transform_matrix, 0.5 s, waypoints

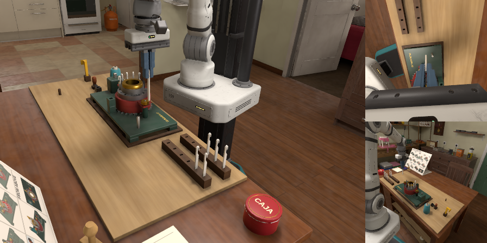R 488 151 225, 0 1 -100, 96 -28 -1, 3. Camera 1035 734 527, -67 -55 -49, -65 75 5
matrix: 0.277 0.961 -0.004 0.488 0.961 -0.277 0.006 0.151 0.005 -0.006 -1.000 0.225; gripper: 0.003

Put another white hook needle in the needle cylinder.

matrix: -0.673 0.740 -0.001 0.474 0.740 0.673 0.001 0.048 0.001 0.000 -1.000 0.225; gripper: 0.000
